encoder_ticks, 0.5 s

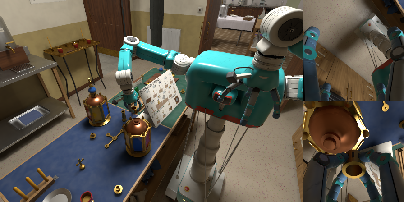R joints 72 100 -75 120 -71 83 15, 323 -422 1080, -15 7 -99, -94 -32 12, 29, tips 0 -21 123, 22 0 123, 0 22 123, -21 0 122. L joints 114 35 -58 74 -67 116 -17, 414 67 1359, 0 0 -100, 0 -100 0, 126, tips 0 73 123, 73 0 123, 0 -73 123, -73 0 123. Torso joints 539. Base. Camera 857 10 1645, -69 -41 -60, -51 86 -1
2863,3188,1194,3411,1236,2990,2218,29,0,-21,123,22,0,123,0,22,123,-21,0,122,3349,2447,1385,2886,1287,3366,1852,126,0,73,123,73,0,123,0,-73,123,-73,0,123,539,0,0,2048

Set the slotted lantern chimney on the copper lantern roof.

2901,3086,1181,3366,1223,2999,2281,14,0,-3,114,-2,1,110,-1,-3,110,0,1,112,3349,2447,1385,2886,1287,3367,1852,126,0,73,123,73,0,123,0,-73,123,-73,0,123,539,0,0,2048
